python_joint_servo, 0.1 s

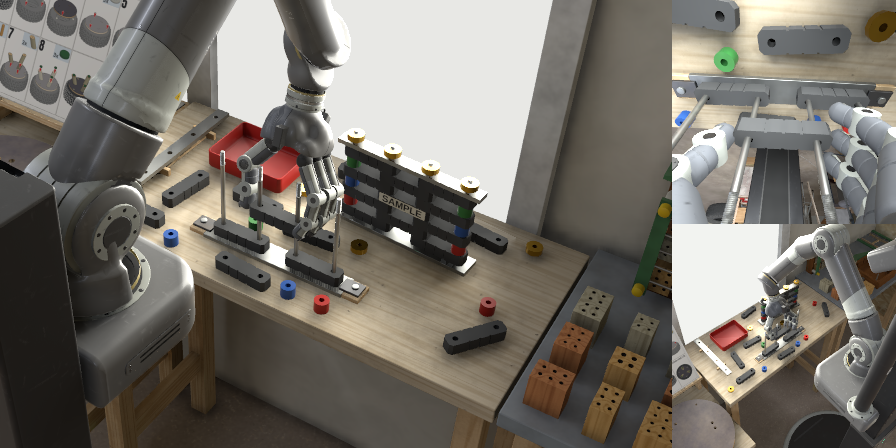R joints 4 40 11 106 -26 64 80, 495 29 944, -34 -3 -94, 7 -100 1, 99, tips 0 -63 176, 30 54 178, 0 59 178, -30 54 178. Torso joints 847. Base. Camera -554 -716 1975, 66 40 -63, 56 -83 6
arm.servo_j([0.077, 0.696, 0.184, 1.858, -0.449, 1.111, 1.394])
arm.gripper.move(0.099)
arm.move_thumb(0.000, -0.063, 0.176)
arm.move_index(0.030, 0.054, 0.178)
arm.move_middle(0.000, 0.059, 0.178)
arm.move_ring(-0.030, 0.054, 0.178)
torso.move(0.847)
base.move(0.000, 0.000, 0.000)

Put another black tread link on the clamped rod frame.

arm.servo_j([0.065, 0.799, 0.170, 1.778, -0.466, 1.171, 1.366])
arm.gripper.move(0.083)
arm.move_thumb(0.000, -0.061, 0.176)
arm.move_middle(0.000, 0.055, 0.179)
